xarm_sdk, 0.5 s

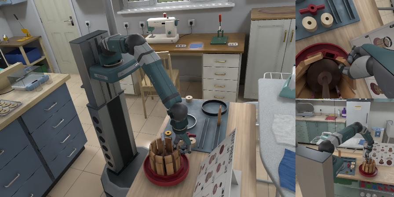R 596 -212 918, -45 -40 -80, 61 52 -60, 0, tips 24 57 118, 23 69 92, 5 70 98. Base. Camera 1039 -834 1699, -57 63 -53, 79 59 -14
arm.set_servo_cartesian([596.1, -211.9, 918.0, -143.1, 0.2, 130.9])
arm.set_gripper_position(0)
arm.move_thumb(24.4, 56.9, 118.0)
arm.move_index(22.9, 68.8, 92.0)
arm.move_middle(4.9, 69.6, 98.1)
base.move(0.0, 0.0, 0.0)

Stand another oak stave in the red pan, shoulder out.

arm.set_servo_cartesian([596.0, -211.8, 917.2, -143.1, 0.2, 130.8])
arm.set_gripper_position(143)
arm.move_thumb(20.7, 36.7, 126.0)
arm.move_index(22.8, 69.0, 92.0)
arm.move_middle(4.9, 68.7, 98.5)
base.move(-0.1, 0.0, 0.0)
